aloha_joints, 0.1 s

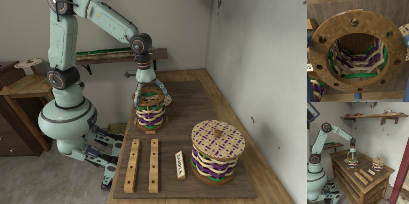R joints 14 11 104 4 54 -71, 426 -101 193, 0 1 -100, 56 83 1, 142, tips 0 -89 142, 78 46 141, -78 46 141. Torso joints 177. Base. Camera 509 -745 591, -8 82 -56, 100 3 -9
[0.238, 0.191, 1.823, 0.065, 0.942, -1.248, 1.00, 0.000, -0.089, 0.142, 0.078, 0.046, 0.141, -0.078, 0.046, 0.141, 0.177, 0.000, 0.000, 0.000]

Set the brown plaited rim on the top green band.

[0.237, 0.195, 1.826, 0.065, 0.935, -1.248, 1.00, 0.000, -0.077, 0.147, 0.061, 0.036, 0.148, -0.061, 0.036, 0.148, 0.177, 0.000, 0.000, 0.000]
